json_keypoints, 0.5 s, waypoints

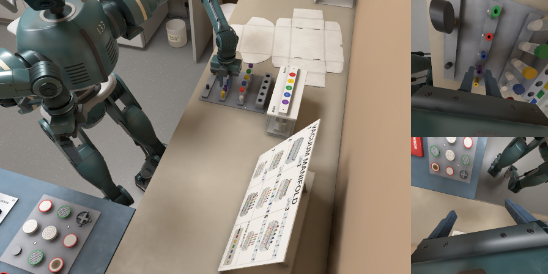R 300 -207 308, 0 -1 -100, -74 68 -1, 110. L 323 402 51, -1 -1 -100, 94 35 -1, 25. Base. Camera 908 -399 992, -41 46 -79, 78 62 -4
{"right": {"points": [300.5, -206.4, 427.8, 348.2, -251.5, 308.1, 252.5, -163.5, 307.4]}, "left": {"points": [323.6, 402.4, 171.5, 343.7, 409.5, 51.3, 301.7, 393.6, 51.7]}, "base": [0.0, 0.0, 0.000]}

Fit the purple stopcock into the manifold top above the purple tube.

{"right": {"points": [300.4, -206.5, 427.8, 348.1, -251.6, 308.1, 252.5, -163.6, 307.4]}, "left": {"points": [323.5, 402.2, 166.4, 332.1, 405.0, 46.3, 313.4, 397.9, 46.5]}}
